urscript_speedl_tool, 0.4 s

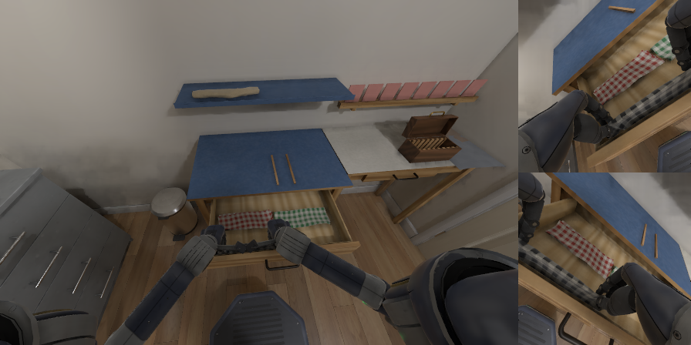R 52 654 234, 0 99 -10, -14 10 98, 0, tips 16 39 125, 24 51 126, 3 47 126, -10 43 56, -22 42 51. L -137 654 216, 2 100 -10, 7 -10 -99, 1, tips 14 -36 126, 23 -51 126, 6 -53 127, -10 -43 56, -22 -42 51. Base. Head -6 49. Camera 1442, 0 75 66, 100 0 0

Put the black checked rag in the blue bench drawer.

speedl(in_tool([-0.001, 0.010, 0.030, 0.08, -0.01, 0.00]), a=5) # right
rq_move(254) # right
set_thumb([0.000, 0.000, 0.000]) # right
set_index([0.000, 0.000, 0.000]) # right
set_middle([0.000, 0.000, 0.000]) # right
set_ring([0.000, 0.000, 0.000]) # right
set_little([0.000, 0.000, 0.000]) # right
speedl(in_tool([-0.002, -0.009, 0.030, -0.07, 0.00, 0.00]), a=5) # left
rq_move(255) # left
set_thumb([0.000, 0.000, 0.000]) # left
set_index([0.000, 0.000, 0.000]) # left
set_middle([0.000, 0.000, 0.000]) # left
set_ring([0.000, 0.000, 0.000]) # left
set_little([0.000, 0.000, 0.000]) # left
set_base([0.000, 0.000, 0.000])
set_head([0.00, 0.00])
